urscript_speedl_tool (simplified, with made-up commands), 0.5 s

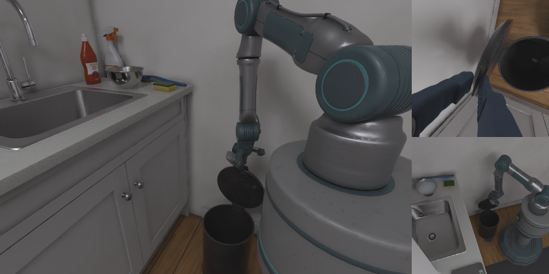R 162 547 834, 3 89 45, -46 41 -79, 14. Camera 1163, 0 43 90, 100 -1 0

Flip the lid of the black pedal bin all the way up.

speedl(in_tool([0.005, -0.067, 0.029, -0.01, 0.02, 0.01]), a=5)
rq_move(215)
